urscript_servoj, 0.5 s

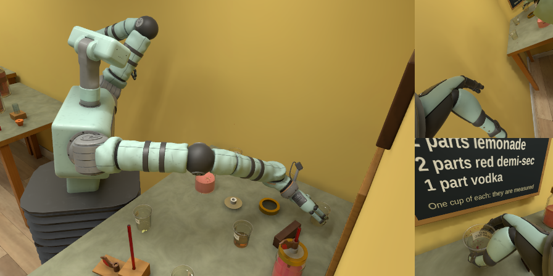R joints 98 36 -124 42 -133 57 -31, 779 -350 56, 77 1 -64, 2 -100 0, 44, tips 13 11 104, 18 66 105, 3 68 105. L joints 146 36 68 137 -78 -124 -104, 132 434 260, 0 0 -100, -100 0 0, 81, tips 13 10 103, 18 -89 104, 3 -89 105. Torso joints 235. Camera 240 -990 759, 19 84 -51, 98 -19 5
servoj([1.7047, 0.6251, -2.1652, 0.7414, -2.3204, 1.0010, -0.5385]) # right
rq_move(116) # right
set_thumb([0.013, 0.011, 0.104]) # right
set_index([0.018, 0.066, 0.105]) # right
set_middle([0.003, 0.068, 0.105]) # right
servoj([2.5467, 0.6228, 1.1944, 2.3923, -1.3631, -2.1642, -1.8197]) # left
rq_move(0) # left
set_thumb([0.013, 0.010, 0.103]) # left
set_index([0.018, -0.089, 0.104]) # left
set_middle([0.003, -0.089, 0.105]) # left
set_torso([0.235])

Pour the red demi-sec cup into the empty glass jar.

servoj([1.6838, 0.6151, -2.1622, 0.7182, -2.3216, 0.9890, -0.5311]) # right
rq_move(163) # right
set_thumb([0.014, 0.018, 0.104]) # right
set_index([0.018, 0.061, 0.105]) # right
set_middle([0.004, 0.065, 0.104]) # right
servoj([2.5458, 0.6223, 1.1951, 2.3927, -1.3628, -2.1637, -1.8196]) # left
